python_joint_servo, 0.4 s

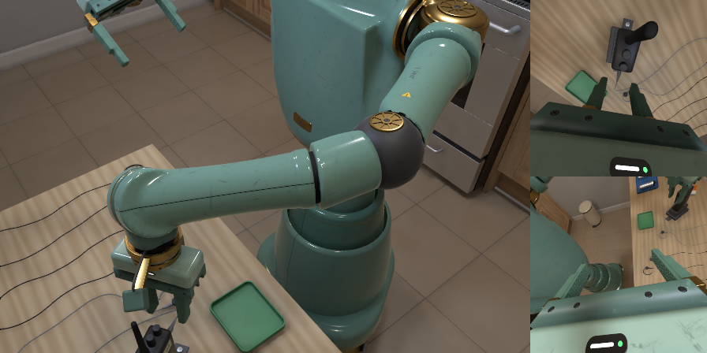R joints 80 33 -42 100 -103 113 -62, 436 -71 1199, -20 72 -66, 98 15 -12, 110. L joints 99 30 -97 61 -121 101 34, 624 263 991, 6 6 -100, 57 -82 -1, 40. Torso joints 334. Camera 736 652 1628, -42 -57 -70, -80 60 -1
right.servo_j([1.403, 0.573, -0.729, 1.747, -1.803, 1.970, -1.084])
right.gripper.move(0.110)
left.servo_j([1.728, 0.523, -1.695, 1.062, -2.120, 1.768, 0.594])
left.gripper.move(0.040)
torso.move(0.334)

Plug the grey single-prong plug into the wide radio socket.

right.servo_j([1.404, 0.572, -0.730, 1.746, -1.804, 1.970, -1.084])
left.servo_j([1.842, 0.635, -1.741, 1.535, -2.339, 1.782, 0.957])
